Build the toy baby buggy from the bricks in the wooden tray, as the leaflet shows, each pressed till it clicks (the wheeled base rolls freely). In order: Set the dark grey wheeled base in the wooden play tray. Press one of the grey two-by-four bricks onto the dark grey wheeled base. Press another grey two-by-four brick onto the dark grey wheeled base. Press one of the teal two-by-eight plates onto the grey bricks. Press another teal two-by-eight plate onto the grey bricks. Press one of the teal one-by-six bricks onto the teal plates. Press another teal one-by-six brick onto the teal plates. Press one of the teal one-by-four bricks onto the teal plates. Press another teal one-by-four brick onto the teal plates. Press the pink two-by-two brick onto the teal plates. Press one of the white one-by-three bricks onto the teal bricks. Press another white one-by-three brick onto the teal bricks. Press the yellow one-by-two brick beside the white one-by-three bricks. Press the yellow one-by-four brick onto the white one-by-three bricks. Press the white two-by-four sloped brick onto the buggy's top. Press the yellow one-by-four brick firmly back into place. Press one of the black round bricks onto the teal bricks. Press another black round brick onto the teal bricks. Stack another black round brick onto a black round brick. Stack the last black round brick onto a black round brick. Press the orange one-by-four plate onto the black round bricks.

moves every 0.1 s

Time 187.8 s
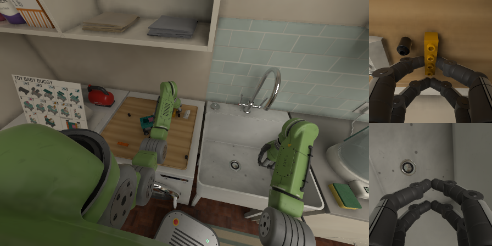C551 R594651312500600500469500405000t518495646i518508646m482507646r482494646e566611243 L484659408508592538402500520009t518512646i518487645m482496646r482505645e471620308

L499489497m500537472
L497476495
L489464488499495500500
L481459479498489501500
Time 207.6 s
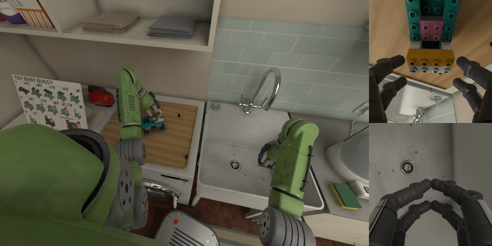C551 R594651312500600500469500405000t518495646i518508646m482507646r482494646e566610243 L461635378537592512468500595073t518544647i518455647m482455647r482544647e455606298

hold
L501500498
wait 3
Lt500498500i500503500m500503500r500497500
Lt500495500i500505500m500505500r500495500
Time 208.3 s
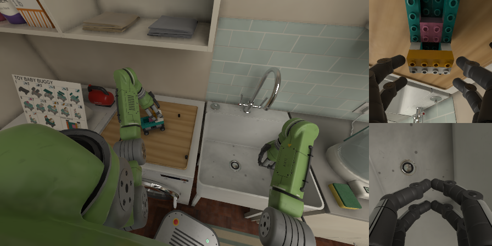C551 R594651312500600500469500405000t518495646i518508646m482507646r482494646e566610243 L460635378537592512468500595071t518543647i518457647m482457647r482543647e454606298

Li500505500m500505500r500495500
Lt500495500i500505500m500505500r500495500
Ri500496498 Lt500495500i500505500m500505500r500495500
Lt500495500i500501500m500505500r500495500
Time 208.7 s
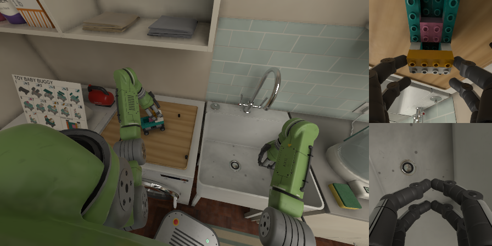C551 R594651312500600500469500405000t518495646i518508646m482507646r482494646e566610243 L460635378537592512468500595061t518538647i518461647m482463647r482537647e454606298

Lt500501500m500505500r500495500
Lt500501500m500505500r500495500
Lm500505500r500495500
Lm500505500r500495500
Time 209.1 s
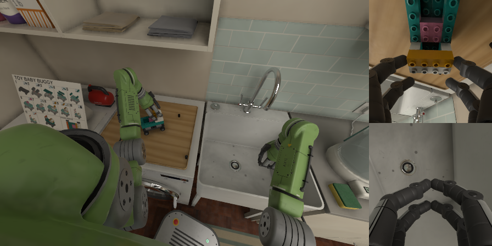C551 R594651312500600500469500405000t518495646i518508646m482507646r482494646e566610243 L460635378537592512468500595063t518539647i518460647m482467647r482532647e454606298

Lm500505500r500495500
Lm500505500r500495500
Lm500505500r500495500
Lm500505500r500495500
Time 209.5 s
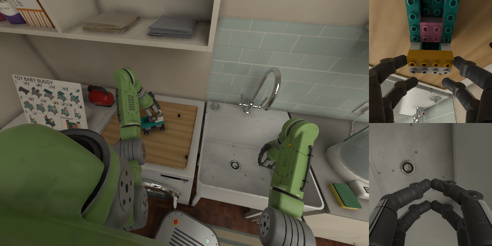C551 R594651312500600500469500405000t518495646i518508646m482507646r482494646e566610243 L460635378537592512468500595063t518539647i518460647m482474647r482526647e454606298

Ri500497499 Lm500505500r500495500
Lm500505500r500495500
Lm500505500r500495500
Lm500505500r500495500
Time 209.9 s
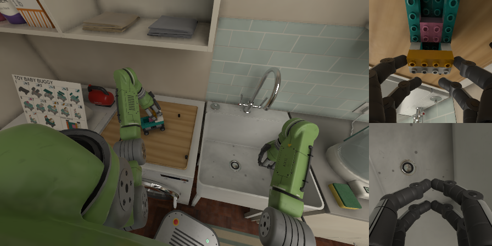C551 R594651312500600500469500405000t518495646i518508646m482507646r482494646e566610243 L460635378537592512468500595063t518539647i518460647m482480647r482520647e454606298

Lm500505500r500495500
Lm500505500r500495500
Lm500505500r500495500
Lm500505500r500495500
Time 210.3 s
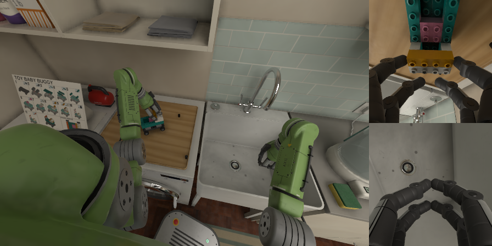C551 R594651312500600500469500405000t518495646i518508646m482507646r482494646e566611243 L460635378537592512468500595063t518539647i518460647m482485647r482514647e454606298

Lm500505500r500495500
Lm500505500r500495500
Lm500505500r500495500
Lm500505500r500495500
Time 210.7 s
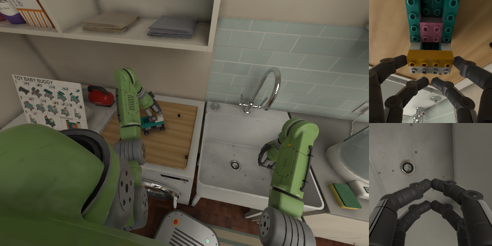C551 R594651312500600500469500405000t518495646i518508646m482507646r482494646e566610243 L460635378537592512468500595063t518539647i518460647m482491647r482509647e454606298

Lm500505500r500495500
Lt500493499i500510499m500508496r500492496
Lt500480496i500528494m500523486r500477486
Lt500470491i500542485m500535474r500465474
Lt500468490i500545483m500536473r500464472
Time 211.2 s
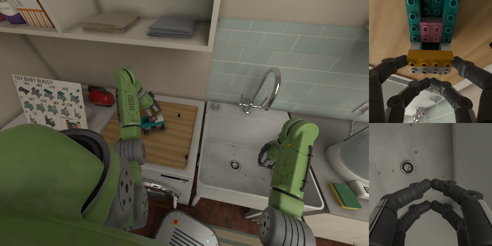C551 R594651312500600500469500405000t518495646i518508646m482507646r482494646e566610243 L460635378537592512468500595058t518536646i518463646m482495645r482505645e454606298

Lt500467489i500546482m500537472r500462472
Lm500537473
Lr500463473
L501499497
hold
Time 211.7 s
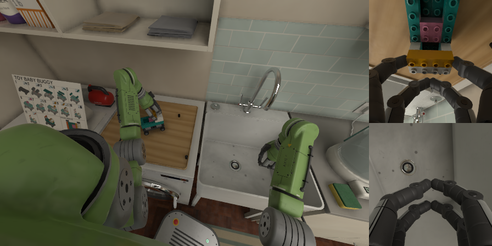C551 R594651312500600500469500405000t518495646i518508646m482507646r482494646e566610243 L460635378537592512468500595057t518535646i518463646m482495645r482504645e454606298

hold
hold
L501502498
L501504498
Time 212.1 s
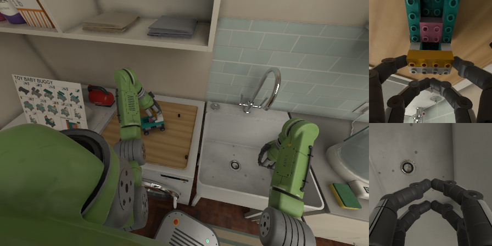C551 R594651312500600500469500405000t518495646i518508646m482507646r482494646e566610243 L460635378537592512468500595057t518535646i518463646m482495645r482504645e454606298

L501506498
L501507498
L501507498
L501507498500501500500
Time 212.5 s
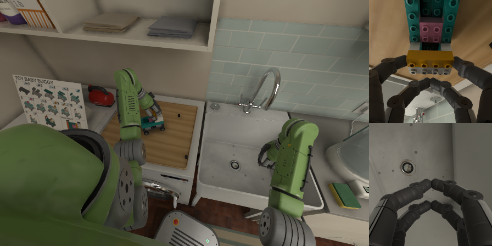C551 R594651312500600500469500405000t518495646i518508646m482507646r482494646e566611244 L460636379537592513468500595057t518535646i518463646m482495645r482504645e454606299

Ri500496498
hold
hold
L501503498
L501501498t500476493i500536489m500530481r500470481
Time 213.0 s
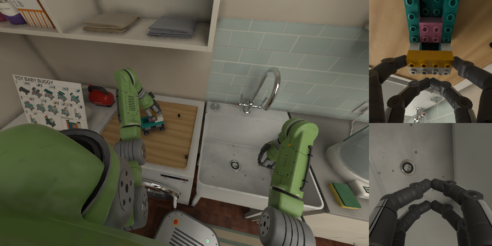C551 R594651312500600500469500405000t518495646i518508646m482507646r482494646e566611244 L460636379537592512468500595057t518535646i518463646m482495645r482504645e454606299

L501500498t500491498i500513498m500511495r500489495
Lt500501500i500500501m500499500r500501500
Lt500501500i500499500
Lt500502500i500499500m500499499r500501499
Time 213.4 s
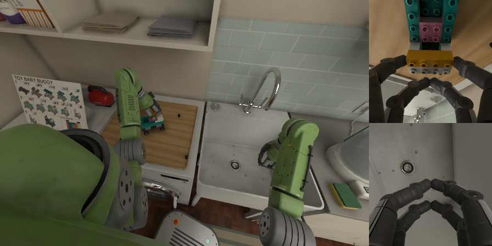C551 R594651312500600500469500405000t518495646i518508646m482507646r482494646e566610243 L460635378537592512468500595062t518538646i518460647m482493646r482507646e454606298

Lt500502500i500499500m500499500r500501500
Lt500505500i500495500m500493500r500507500
Lt500511501i500489500m500481501r500519501
Lt500514501i500486500m500471501r500529501
Lt500509500i500491500m500470501r500529501
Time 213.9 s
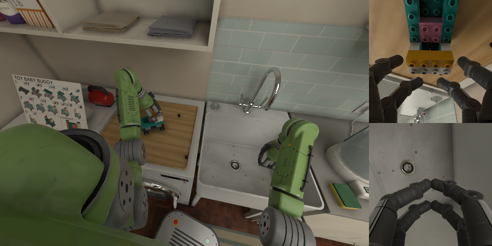C551 R594651312500600500469500405000t518495646i518508646m482507646r482494646e566610243 L460635378537592512468500595082t518548647i518450647m482476647r482523647e454606298

Lt500502500i500497500r500521500
Lt500498500i500502500
Ri500497499 L501499498t500496500i500504500
L501489498t500496500i500505500
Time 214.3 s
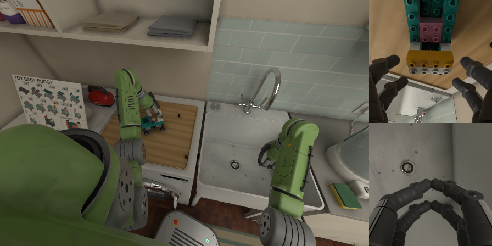C551 R594651312500600500469500405000t518495646i518508646m482507646r482494646e566610243 L460635378537592512468500595085t518550647i518449647m482457647r482543647e454606298

L502479499500498500500t500496500i500502500m500503500r500497500
L509476504500491501500t500492500i500506500m500509500r500491500
L518482510499482503500t500488500i500511500m500512500r500488500
L528500517499471503500t500489500i500512500m500512500r500488500
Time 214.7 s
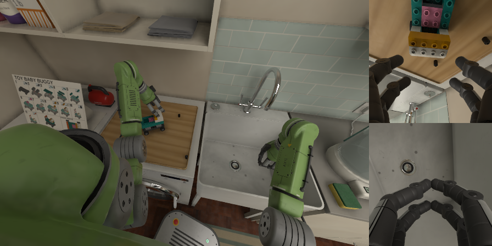C551 R595651312500600500469500405000t518495646i518508646m482507646r482494646e566610243 L464627381533593516456500590070t518541647i518455647m482463647r482536647e456603301

L535517522500463503500t500488500i500512500m500512500r500488500
L538528524501460501500t500488500i500512500m500511500r500489500
L539530525503459500500t500488500i500512500m500506500r500495500
L538532525505460498500t500494500i500512500m500504500r500496500
